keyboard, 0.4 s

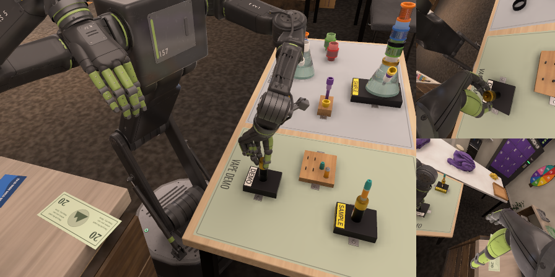R -185 310 525, 0 100 0, 72 0 -70, 96, tips 15 -12 123, 21 106 124, 4 106 125, -13 107 122, -28 104 102. L 113 643 677, 12 96 -25, 45 -28 -85, 21, tips 12 -29 124, 23 -68 126, 6 -62 124, -10 -43 56, -22 -42 51. Base. Camera 738, -4 63 78, 100 7 0

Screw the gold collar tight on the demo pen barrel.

R> d1 L> d22 r35 w1 k1 q14 j1 z7 thumb 0 5 1 index 0 -5 0 middle -1 -4 0
